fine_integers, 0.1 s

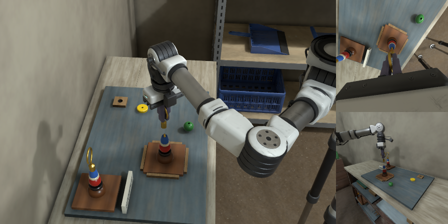R 667 134 218, 1 -1 -100, -63 -78 0, 5. Base. Camera 375 946 1045, 24 -69 -68, -95 -32 -1
66696,13372,21822,29571,-10398,148,513,0,0,0

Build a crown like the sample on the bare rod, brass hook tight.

66728,13277,20122,29570,-10399,146,13,-5,6,0
